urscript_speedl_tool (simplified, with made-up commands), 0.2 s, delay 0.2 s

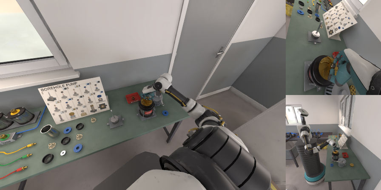R 34 546 490, 1 100 0, -96 1 29, 10, tips 18 29 106, 18 65 108, 6 43 74, -10 40 65, -22 39 59. Base. Head -35 45. Camera 716, 0 71 70, 100 0 0

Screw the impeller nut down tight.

speedl(in_tool([-0.003, 0.007, 0.002, -0.02, 0.00, -1.25]), a=5)
rq_move(249)
set_thumb([0.000, 0.000, 0.000])
set_index([0.000, 0.005, 0.003])
set_middle([0.000, 0.000, 0.000])
set_ring([0.000, 0.000, 0.000])
set_little([0.000, 0.000, 0.000])
set_base([0.000, 0.000, 0.00])
set_head([0.00, 0.00])
